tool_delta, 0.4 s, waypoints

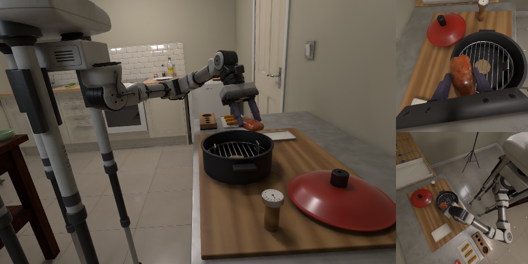R 142 208 640, 23 78 -58, -94 1 -35, 50. Camera 345, -3 34 94, 100 7 0

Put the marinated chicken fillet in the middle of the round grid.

R515546519480500526495
